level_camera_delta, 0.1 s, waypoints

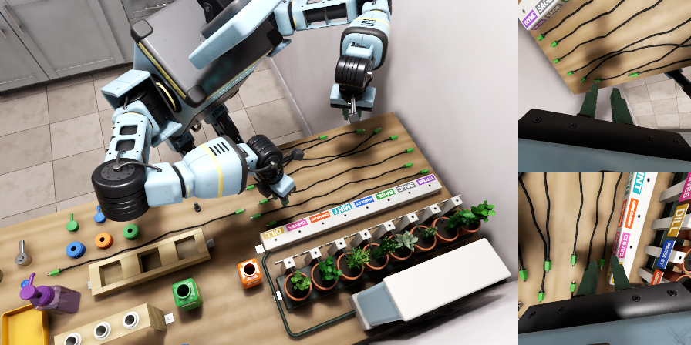R 77 850 379, 26 96 -11, 68 -26 -69, 23. L 291 777 615, 27 96 10, -92 23 31, 23. Base. Camera 1833, 2 88 48, 100 -2 0

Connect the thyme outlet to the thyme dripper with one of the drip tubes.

R501502495493507517500 L548515485512521493500 B500500500
